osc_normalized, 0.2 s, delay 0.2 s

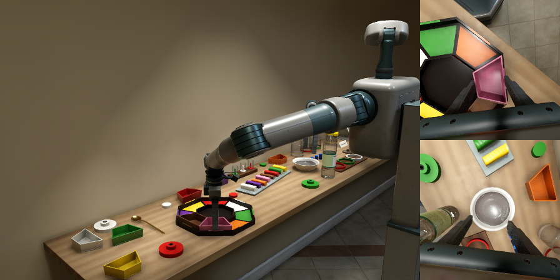R 598 -414 123, 0 0 -100, 86 -51 0, 94. L 468 527 41, -1 0 -100, -70 71 0, 76. Base. Camera -525 1536 764, 69 -68 -26, -71 -71 -1

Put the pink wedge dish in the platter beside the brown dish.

[0.000, 0.000, 0.000, 0.000, 0.000, 0.000, -0.48, 0.002, -0.004, -0.004, 0.000, 0.000, 0.000, -0.37, 0.000, 0.000, 0.000]
